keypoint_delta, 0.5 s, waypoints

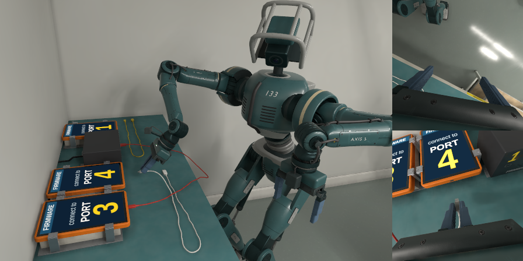R -178 608 975, -61 77 -16, -25 0 97, 11. L 291 503 646, 0 100 0, 58 0 -81, 110. Base. Camera 666, 2 41 91, 100 -4 0

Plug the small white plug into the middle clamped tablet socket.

R471506493500500505504500483 L499500500 B500500500
